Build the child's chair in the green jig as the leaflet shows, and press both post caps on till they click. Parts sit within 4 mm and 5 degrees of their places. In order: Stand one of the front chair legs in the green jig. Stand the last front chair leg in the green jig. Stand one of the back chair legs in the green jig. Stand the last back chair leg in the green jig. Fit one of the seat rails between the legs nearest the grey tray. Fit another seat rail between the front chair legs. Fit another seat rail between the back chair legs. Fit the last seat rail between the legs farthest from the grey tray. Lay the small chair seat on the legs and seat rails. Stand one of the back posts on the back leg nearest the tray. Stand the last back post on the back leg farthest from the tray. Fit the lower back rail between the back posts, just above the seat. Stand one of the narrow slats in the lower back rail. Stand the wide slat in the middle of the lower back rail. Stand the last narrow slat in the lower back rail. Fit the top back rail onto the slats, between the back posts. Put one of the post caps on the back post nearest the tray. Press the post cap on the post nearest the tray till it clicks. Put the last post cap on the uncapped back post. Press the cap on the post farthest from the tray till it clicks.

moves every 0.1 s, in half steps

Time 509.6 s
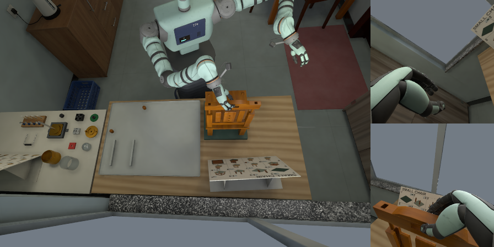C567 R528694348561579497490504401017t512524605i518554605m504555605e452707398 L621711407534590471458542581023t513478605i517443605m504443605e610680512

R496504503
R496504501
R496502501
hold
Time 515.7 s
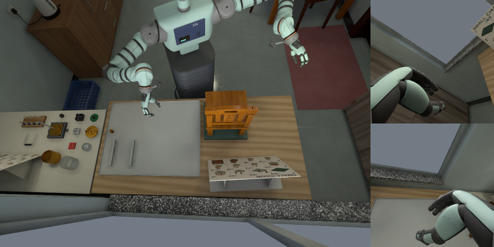C567 R431716356535593487435513425043t513511604i518567606m504567605e371702414 L620711407534590471458542581023t513478605i517443605m504443605e610680512

R398542511509518509500e448500556
R398542511509518509500e457500553
R400544509507518509500e463498552
R402546509507520509500e467498550
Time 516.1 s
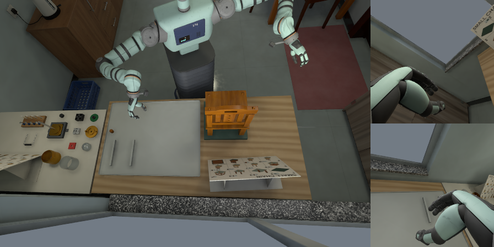C567 R411724358528595488426513434043t513511604i518567606m504567605e360701427 L620711407534590471458542581023t513478605i517443605m504443605e610681512

R402548511507520509500e471504549
R402550511507518511500
R404552509507518511500
R404556509507518509500e486522532
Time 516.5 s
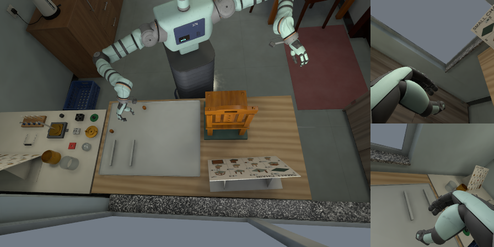C567 R389736360520597489417511446043t513511604i518567606m504567605e354702438 L620711407534590471458542581023t513478605i517443605m504443605e610680512

R406556510505518509500e488536533
R408560510505518509500e492546529
R410562510507518509500e497544522
R410564510507516509500e500540518
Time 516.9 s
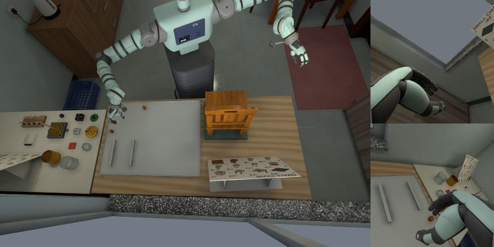C567 R366751362512599493409508459043t513511604i518567606m504567605e352711444 L620711407534590471458542581023t513478605i517443605m504443605e610681512

R412566509505516509500
R414568509505516509500
R416570507505516509500
R418572507505516509500
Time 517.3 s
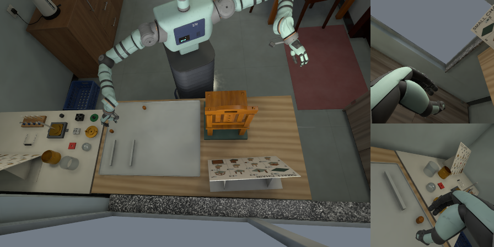C567 R346767364506600496405505471043t513511604i518567606m504567605e353718446 L620711407534590471458542581023t513478605i517443605m504443605e610681512

R422570508503516508500
R428566509503514506500
R447560507503510506500
R465554505501508504500
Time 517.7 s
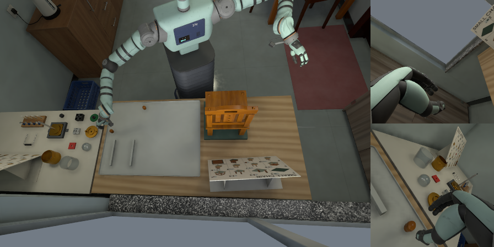C567 R331780365502600499402502480043t513511604i518567606m504567605e356725444 L620711407534590471458542581023t513478605i517443605m504443605e610681512

R484542502
R498530500500500502500
R504516501
hold
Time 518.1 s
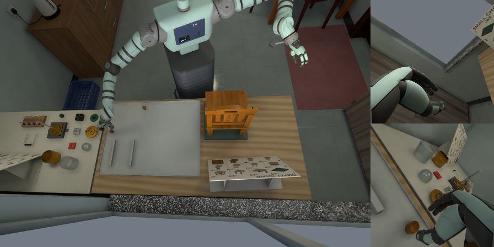C567 R328789365500600500402500482043t513511604i518567606m504567605e358729443 L620711407534590471458542581023t513478605i517443605m504443605e610681512

hold
hold
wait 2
R504496501
hold
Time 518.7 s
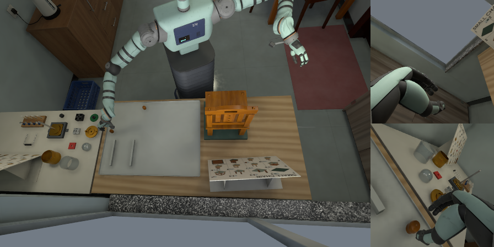C567 R329789365500600500402500482043t513511604i518567606m504567605e358729443 L620711407534590471458542581023t513478605i517443605m504443605e610681512

hold
hold
E493500
E477500
E461500
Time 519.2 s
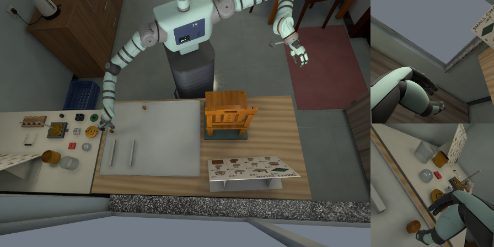C567 R329789365500600500402500482043t513511604i518567606m504567605e358729443 L620711407534590471458542581023t513478605i517443605m504443605e610681512

E459500
hold
hold
hold
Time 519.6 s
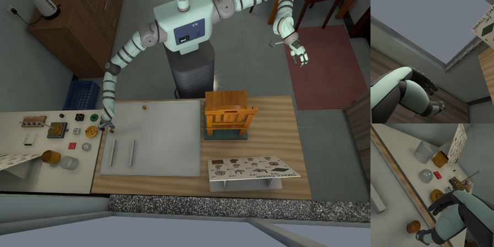C567 R329789365500600500402500482043t513511604i518567606m504567605e358729443 L620711407534590471458542581023t513478605i517443605m504443605e610681512

hold
hold
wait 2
R500508502
R502520504
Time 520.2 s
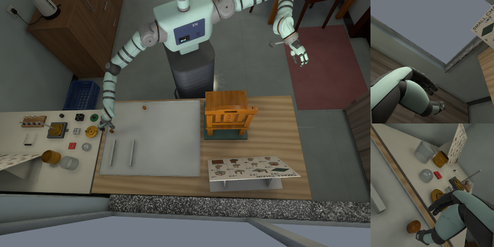C567 R329790365500600500402500482043t513511604i518567606m504567605e359729442 L620711407534590471458542581023t513478605i517443605m504443605e610681512

R502528504
R502534502500502500500
R502530502
R500524502
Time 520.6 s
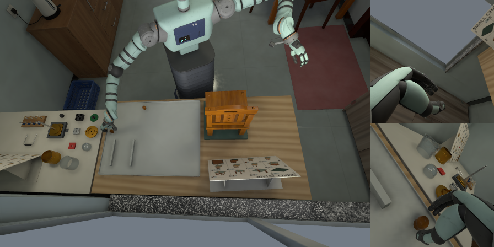C567 R329797365500600500401500483043t513511604i518567606m504567605e361733441 L620711407534590471458542581023t513478605i517443605m504443605e610681512

R500518502
R500512502
R500506504
hold
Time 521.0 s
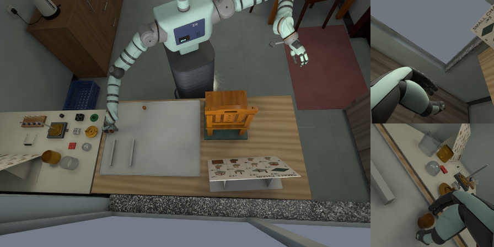C567 R329801365500600500401500483043t513511604i518567606m504567605e363734440 L620711407534590471458542581023t513478605i517443605m504443605e610681512

R500496502
hold
Rt500504500i500497500m500497500
Rt500506500i500495500m500495500
Ri500495500m500495500
